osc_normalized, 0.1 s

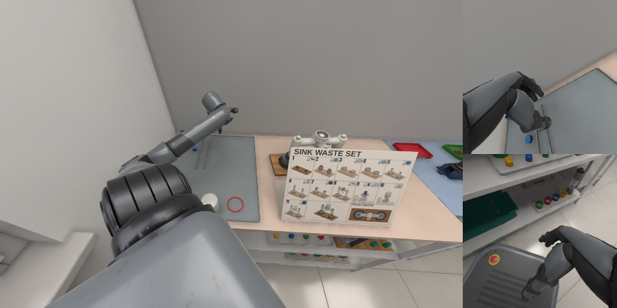R 190 -65 478, -37 37 -85, 90 -9 -43, 96, tips 17 -13 122, 29 106 123, 6 107 125, -18 107 121. L 438 636 983, 1 -1 -100, -52 -85 0, 46, tips 17 -16 123, 26 -78 125, 6 -78 125, -13 -40 67. Base. Head 54 46. Camera 98 65 1465, 41 56 -72, 81 -59 0

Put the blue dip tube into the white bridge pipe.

[0.000, 0.000, 0.000, 0.000, 0.000, 0.000, -1.00, 0.000, 0.000, 0.000, 0.000, 0.000, 0.000, 0.000, 0.000, 0.000, 0.000, 0.000, 0.000, -0.069, 0.129, -0.030, 0.000, 0.006, 0.079, 0.04, 0.000, 0.000, 0.000, 0.000, 0.000, 0.000, 0.000, 0.000, 0.000, 0.000, 0.000, 0.000, 0.000, 0.000, 0.000, 0.000, 0.000]
